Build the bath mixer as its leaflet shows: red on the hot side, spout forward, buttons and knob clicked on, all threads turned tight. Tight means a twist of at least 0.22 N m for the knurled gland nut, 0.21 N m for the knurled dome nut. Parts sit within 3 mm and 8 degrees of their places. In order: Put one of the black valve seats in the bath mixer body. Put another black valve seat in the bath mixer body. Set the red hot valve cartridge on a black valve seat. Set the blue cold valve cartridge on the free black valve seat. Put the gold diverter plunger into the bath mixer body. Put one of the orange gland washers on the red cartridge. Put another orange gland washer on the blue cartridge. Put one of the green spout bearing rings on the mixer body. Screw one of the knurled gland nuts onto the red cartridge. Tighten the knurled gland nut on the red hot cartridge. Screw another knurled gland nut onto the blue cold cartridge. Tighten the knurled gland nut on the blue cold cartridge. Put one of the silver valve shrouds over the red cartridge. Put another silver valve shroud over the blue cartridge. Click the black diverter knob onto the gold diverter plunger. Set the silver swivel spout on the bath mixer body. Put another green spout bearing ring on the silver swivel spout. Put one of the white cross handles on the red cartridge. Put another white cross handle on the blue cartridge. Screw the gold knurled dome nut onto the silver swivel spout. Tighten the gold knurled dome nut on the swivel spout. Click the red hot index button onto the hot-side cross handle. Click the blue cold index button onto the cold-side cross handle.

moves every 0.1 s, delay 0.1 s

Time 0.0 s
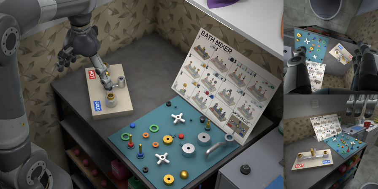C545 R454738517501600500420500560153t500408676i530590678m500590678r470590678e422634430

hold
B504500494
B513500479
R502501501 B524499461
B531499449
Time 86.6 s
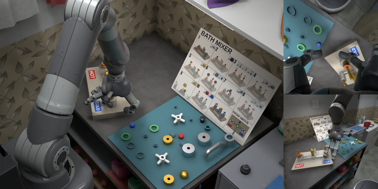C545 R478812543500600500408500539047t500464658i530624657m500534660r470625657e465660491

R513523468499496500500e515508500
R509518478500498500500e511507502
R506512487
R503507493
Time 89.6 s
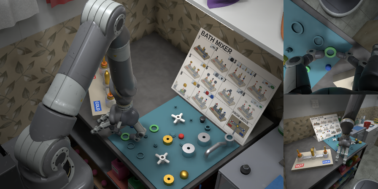C545 R484831527500600500406500533032t500471658i530624657m500525660r470625657e474669496

Ri500493506r500493506
R500499500t500503499i500493506m500495499r500493506
R500493500i500493506r500492506
R499485502t500504499i500492506m500495499r500492506
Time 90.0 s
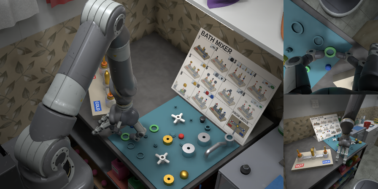C545 R483830527500600500406500533030t500470658i530618663m500524660r470618663e474668495

R497472511500501500500t500505498i500493505m500494498r500492506
R493462520500502500500i500494504r500492505
R489459531500503500500i500494504r500493504
R487461540499505500500i500493504r500494503
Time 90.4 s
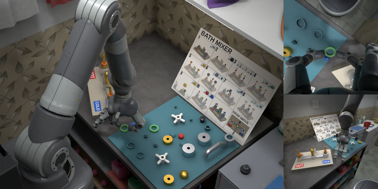C545 R482819532500600500406500534030t500471658i530611668m500524660r470609669e470661490

R485464546499505500500r500493504
R484468549500505500500i500495503r500493504
R484471550500505501500i500495503r500494503
R483474551500505501500
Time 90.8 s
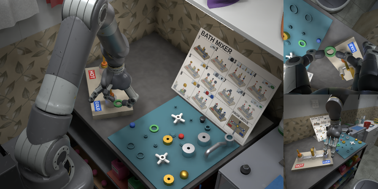C545 R475801554500600500409500542030t500471658i530603673m500524660r470599674e461658491

R483479553500506500500
R482483554500505500500i500499500r500497501
R483490552500505500500e487521526
R485498547501504500500e487524527
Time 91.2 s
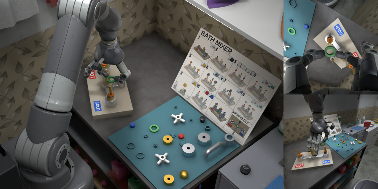C545 R467792578500600499413500550030t500471658i530599675m500524660r470595676e456666502

R488508536501503500500t500504499i500497501m500493497e492524523
R493515524
R497516512501501500500
R499512504i500498501
